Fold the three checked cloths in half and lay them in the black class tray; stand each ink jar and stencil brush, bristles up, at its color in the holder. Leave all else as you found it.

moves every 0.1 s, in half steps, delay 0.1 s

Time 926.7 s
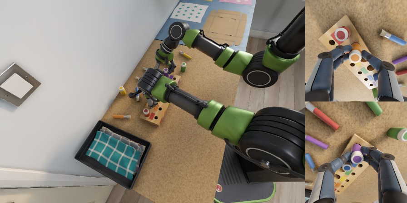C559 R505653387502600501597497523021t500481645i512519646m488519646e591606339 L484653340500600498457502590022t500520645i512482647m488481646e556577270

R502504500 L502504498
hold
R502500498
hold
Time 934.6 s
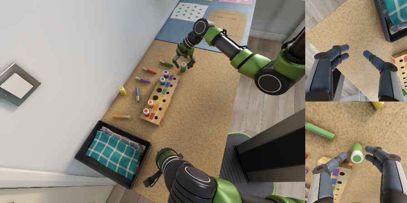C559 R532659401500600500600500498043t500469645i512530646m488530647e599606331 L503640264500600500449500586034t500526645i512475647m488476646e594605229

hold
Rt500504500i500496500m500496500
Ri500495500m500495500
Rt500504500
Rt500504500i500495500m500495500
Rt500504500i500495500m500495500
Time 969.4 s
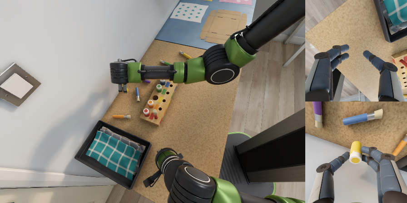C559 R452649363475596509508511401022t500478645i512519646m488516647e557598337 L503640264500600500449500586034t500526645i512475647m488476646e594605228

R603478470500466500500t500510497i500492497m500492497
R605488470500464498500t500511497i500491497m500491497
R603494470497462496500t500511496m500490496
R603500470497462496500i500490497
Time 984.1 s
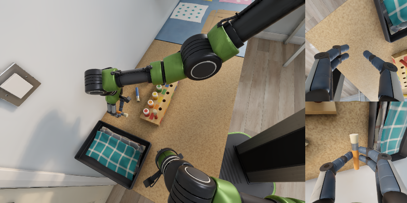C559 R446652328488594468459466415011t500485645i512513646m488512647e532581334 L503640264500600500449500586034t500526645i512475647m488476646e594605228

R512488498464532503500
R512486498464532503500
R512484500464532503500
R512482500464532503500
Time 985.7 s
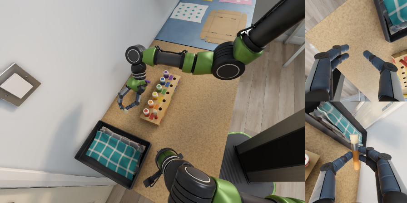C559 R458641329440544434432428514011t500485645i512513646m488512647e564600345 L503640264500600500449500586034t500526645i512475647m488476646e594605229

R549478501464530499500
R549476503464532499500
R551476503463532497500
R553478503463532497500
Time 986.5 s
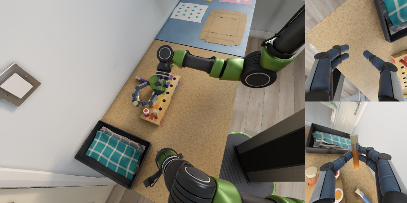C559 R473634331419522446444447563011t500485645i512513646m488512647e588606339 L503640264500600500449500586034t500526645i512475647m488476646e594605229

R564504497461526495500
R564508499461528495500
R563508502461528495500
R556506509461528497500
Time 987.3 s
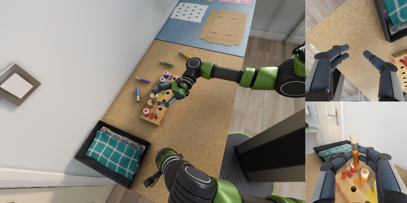C559 R493637334404504472471488595011t500485645i512513646m488512647e613604325 L503640264500600500449500586034t500526645i512475647m488476646e594605229

R534566510484516500500
R523558505
R512546502
R506526501
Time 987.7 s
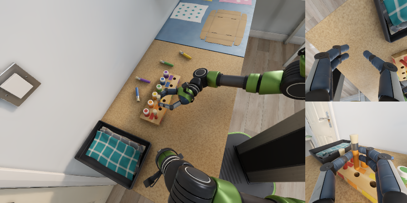C559 R498647336402501480480498598011t500485645i512513646m488512647e613604325 L503640264500600500449500586034t500526645i512475647m488476646e594605229

R504512499
hold
hold
hold
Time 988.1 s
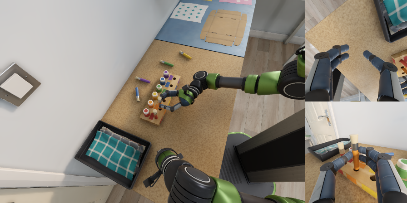C559 R498650336402502481480498598011t500485645i512513646m488512647e612604325 L503640264500600500449500586034t500526645i512475647m488476646e594605229

R500500498
R499504496
R501504496
R502504498
R502504498
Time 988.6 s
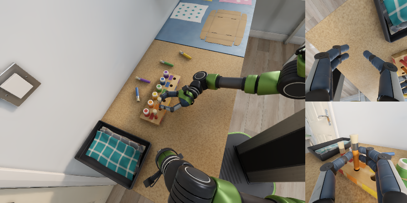C559 R498650335402502480480497598011t500485645i512513646m488512647e612604325 L503640264500600500449500586034t500526645i512475647m488476646e594605229

R502504500
R502504500
R502504500
hold
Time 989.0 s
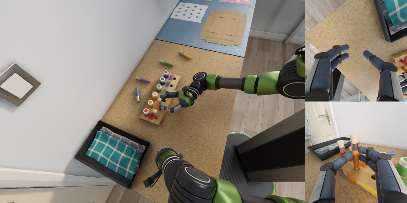C559 R498651335402502480480498598011t500485645i512513646m488512647e612604325 L503640264500600500449500586034t500526645i512475647m488476646e594605229

hold
hold
R502502500
R502506500
R502510500
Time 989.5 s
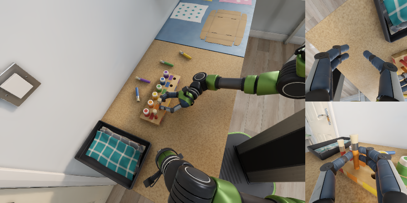C559 R498652335402502480480497598011t500485645i512513646m488512647e612604326 L503640264500600500449500586034t500526645i512475647m488476646e594605229

R502512500
R502512500
R502510500
R502508500
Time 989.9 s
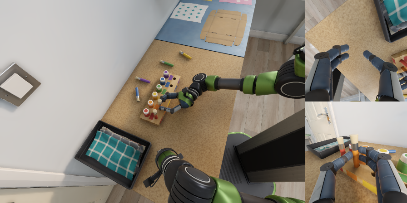C559 R498654335402501480480497598011t500485645i512513646m488512647e610605326 L503640264500600500449500586034t500526645i512475647m488476646e594605229

hold
R502502500
R502502500
hold
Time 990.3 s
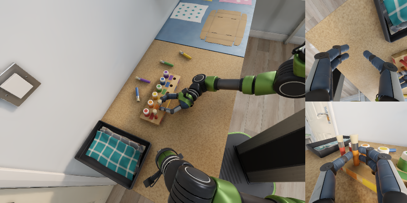C559 R498655335402502480480497598011t500485645i512513646m488512647e610605327 L503640264500600500449500586034t500526645i512475647m488476646e594605229

hold
hold
Rt500509497i500493498m500492497
Rt500503499i500498499m500497499
Rt500499500i500501500m500501500
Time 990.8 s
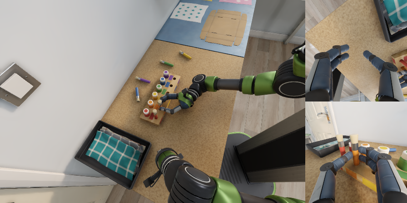C559 R498656335402502480480497598011t500484645i512513646m488512647e610605327 L503640264500600500449500586034t500526645i512475647m488476646e594605229

Rt500498500i500502500m500502500
Rt500497500i500503500m500503500
Rt500496500i500504500m500504500
Rt500491500i500510500m500511500
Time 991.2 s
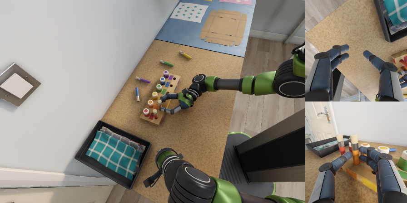C559 R498656335402502480480497598016t500482646i512515646m488515647e610605327 L503640264500600500449500586034t500526645i512475647m488476646e594605229

Rt500493500
hold
hold
hold
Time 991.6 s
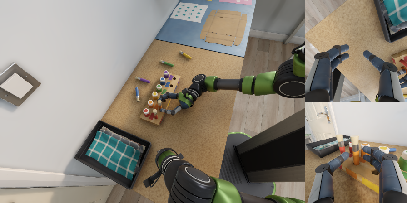C559 R498656335402502480480498598034t500474646i512525647m488525647e610605327 L503640264500600500449500586034t500526645i512475647m488476646e594605229

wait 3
R502498500
R506494499502500502500
R510490499
R516486500
R523484503
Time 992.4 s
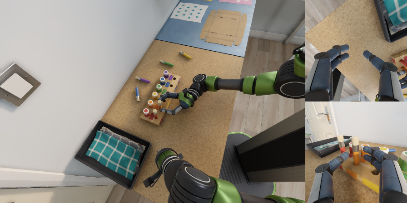C559 R499654335402501480480496598034t500474646i512525647m488525647e611604326 L503640264500600500449500586034t500526645i512475647m488476646e594605229

R531480518495496497500
R537476537488494489500
R534482558481492480500
R530490575476492473500
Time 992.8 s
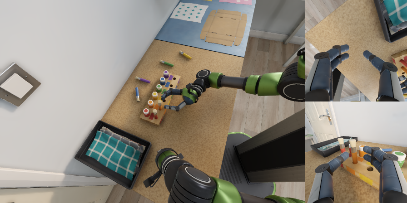C559 R504651339402504478478501598034t500474646i512525647m488525647e612604323 L503640264500600500449500586034t500526645i512475647m488476646e594605229

R526492585475496467500
R524490592479502463500
R523488592482508458500
R523484592488512457500
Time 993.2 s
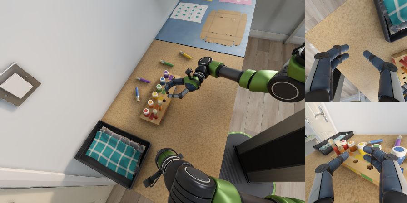C559 R509650354405520475479519596034t500474646i512525647m488525647e606605323 L503640264500600500449500586034t500526645i512475647m488476646e594605229

R520482588490518459500
R517482584493522461500
R517480578495524460500
R518480576495524462500
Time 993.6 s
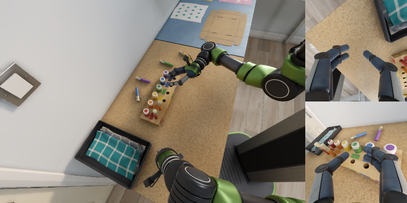C559 R512648371412544484497528596034t500474646i512525647m488525647e602605324 L503640264500600500449500586034t500526645i512475647m488476646e594605229

R523486567495526462500
R526494561493524461500
R528498559493524461500
R528500561495524460500
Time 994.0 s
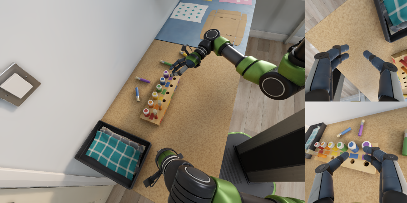C559 R516647381421561493515530594034t500474646i512525647m488525647e601606325 L503640264500600500449500586034t500526645i512475647m488476646e594605229

R529500567497524460500
R530498573497524460500
R531498577497524462500
R531500579499526462500
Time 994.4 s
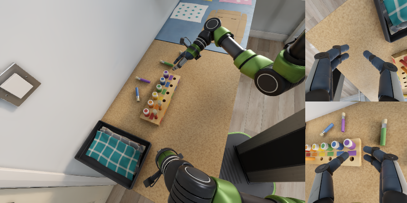C559 R521647393438578501535527590034t500474646i512525647m488525647e599606329 L503640264500600500449500586034t500526645i512475647m488476646e594605229

R533508578497524460500
R537512578497524460500
R537516580495522460500
R539516581492520459500
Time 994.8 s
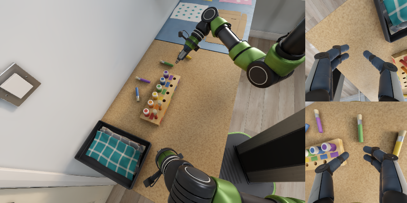C559 R528650409461592507555517582034t500474646i512525647m488525647e594606340 L503640264500600500449500586034t500526645i512475647m488476646e594605229

R538508588492522459500
R539500596493522461500
R539494596493524463500
R540494589491522463500
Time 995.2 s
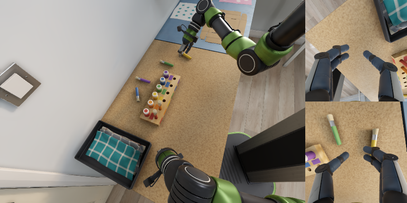C559 R534651423482598506566508574034t500474646i512525647m488525647e589605351 L503640264500600500449500586034t500526645i512475647m488476646e594605229

R535510562490518469500
R525528535489510477500
R514538512
R505534505499502496500
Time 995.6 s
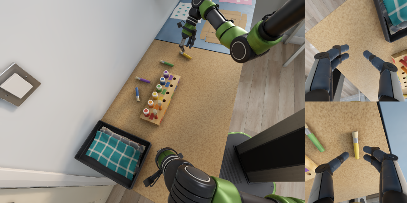C559 R540655433500600500574500567034t500474646i512525647m488525647e584601365 L503640264500600500449500586034t500526645i512475647m488476646e594605229

R500522500
hold
R500502498
hold
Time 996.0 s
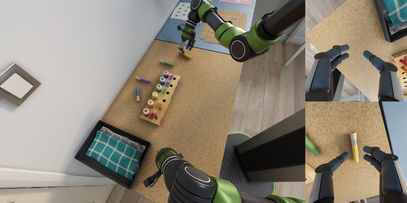C559 R539658434500600500574500567034t500474646i512525647m488525647e584601365 L503640264500600500449500586034t500526645i512475647m488476646e594605229

hold
R500508498
R500520498
R497530496
R497532496500498500500
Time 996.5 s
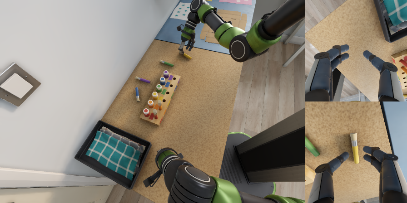C559 R539661434500600500574500567034t500474646i512525647m488525647e584601365 L503640264500600500449500586034t500526645i512475647m488476646e594605229

R497528496
R500524498
R502516498
R502510500
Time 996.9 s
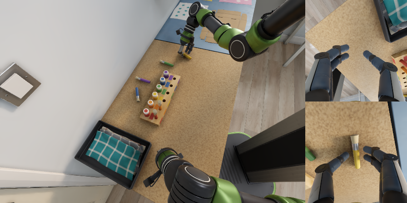C559 R538666433500600500574500568034t500474646i512525647m488525647e584600366 L503640264500600500449500586034t500526645i512475647m488476646e594605229

hold
hold
hold
hold
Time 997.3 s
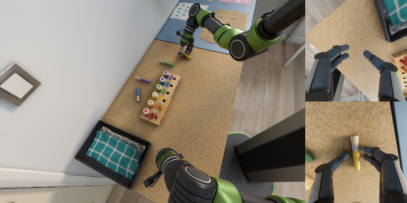C559 R539666433500600500574500568034t500474645i512525647m488525647e584600366 L503640264500600500449500586034t500526645i512475647m488476646e594605229

Rt500505500i500495500m500495500
hold
hold
Rt500506500i500495500m500494500
Ri500495500m500494500
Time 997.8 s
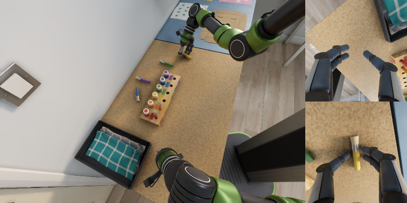C559 R538666433500600500573500568027t500477646i512520647m488522647e584600366 L503640264500600500449500586034t500526645i512475647m488476646e594605229

Rt500506500i500495500m500494500
Rt500506499i500495500m500494499
R504504499t500507499i500495500m500494499
Rt500507499i500495500m500494500
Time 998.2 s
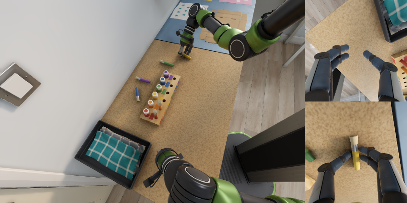C559 R538666433499600500573500568018t500480646i512514647m488515646e584600366 L503640264500600500449500586034t500526645i512475647m488476646e594605229

Ri500495500
Rt500506499i500495500m500496500
Rt500503499i500498499m500498499
Rt500508497i500495498m500495498
Rt500513495i500492496m500492496
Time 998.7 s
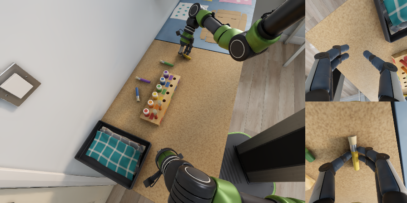C559 R538666433499600500573500568013t500481646i512511647m488511647e584600366 L503640264500600500449500586034t500526645i512475647m488476646e594605229

Rt500515494i500491496m500491496
hold
hold
R504496499
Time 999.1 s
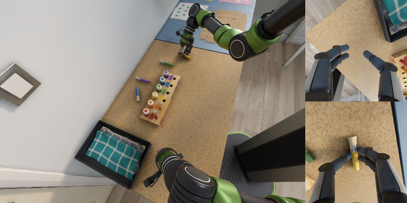C559 R538666433500600500574500568011t500482645i512510646m488510646e584600366 L503640264500600500449500586034t500526645i512475647m488476646e594605229

R506490499
R506480497500500498500
R503470495
R495454493503498506500
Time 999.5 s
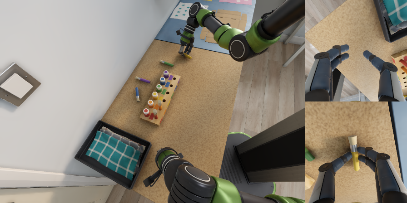C559 R539665433500600500574500568011t500483645i512511646m488511646e584600365 L503640264500600500449500586034t500526645i512475647m488476646e594605229

R486446488506494515500
R479454466509488525500
R474472445509482533500
R474486427507478539500
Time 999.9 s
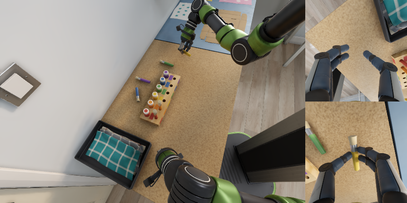C559 R536657430491600504570504571011t500483645i512511646m488511646e585602362 L503640264500600500449500586034t500526645i512475647m488476646e594605229

R473486423508476541500
R474482427510478541500
R474476431512480541500
R474476431512480543500
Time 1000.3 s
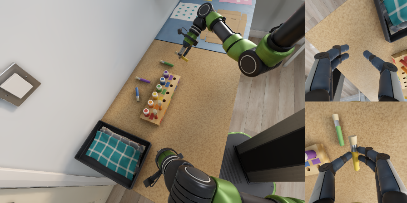C559 R530654416464593506556516581011t500483645i512511646m488511646e591605347 L503640264500600500449500586034t500526645i512475647m488476646e594605229

R476478429512480543500
R478482424510478541500
R477484422510478541500
R476482425510478541500
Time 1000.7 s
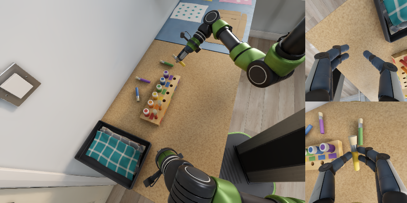C559 R525651405444583507543522588011t500483645i512511646m488511646e595606338 L503640264500600500449500586034t500526645i512475647m488476646e594605229

R476480431510478541500
R475476437512480541500
R472474443512480543500
R471480437512478541500
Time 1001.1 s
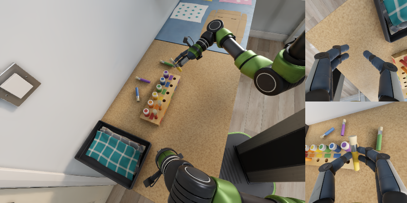C559 R520647393425566503526524594011t500483645i512511646m488511646e598606329 L503640264500600500449500586034t500526645i512475647m488476646e594605229

R469486432510474541500
R470492425507474539500
R469494421507474539500t500512496i500490496m500491496
R467496418507476539500
